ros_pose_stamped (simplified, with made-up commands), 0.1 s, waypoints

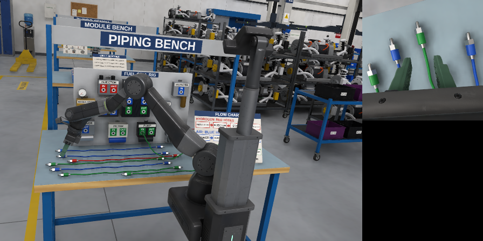R 501 581 74, 7 39 -92, 99 -17 0, 34. Base. Camera -1044 588 753, 89 -35 -30, -34 -94 11
pose: {position: {x: 0.5008, y: 0.5811, z: 0.0742}, orientation: {x: -0.750, y: -0.631, z: -0.153, w: 0.128}}
gripper: {position: 0.0340}
base: {forward: 0.0000, left: 0.0000, turn_left: 0.000}

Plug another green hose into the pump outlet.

pose: {position: {x: 0.5056, y: 0.6084, z: 0.0431}, orientation: {x: -0.750, y: -0.630, z: -0.153, w: 0.128}}
base: {forward: -0.0004, left: 0.0000, turn_left: 0.000}
